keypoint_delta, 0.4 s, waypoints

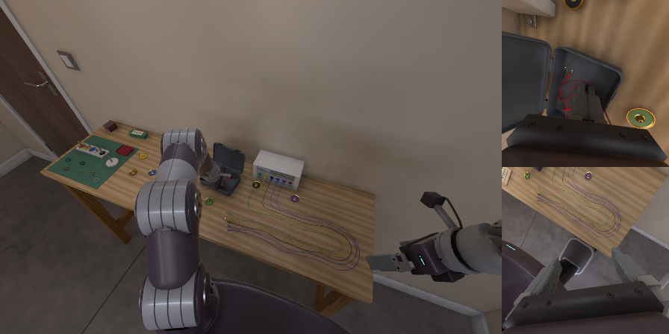R 306 487 181, -24 93 29, 93 13 35, 94. L -129 778 608, 15 91 39, -32 42 -85, 5. Base. Head 21 48. Camera 807, 0 74 67, 100 0 0

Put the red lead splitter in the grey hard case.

R500500500500500500500500500 L501489500501499505498503496 B500500500
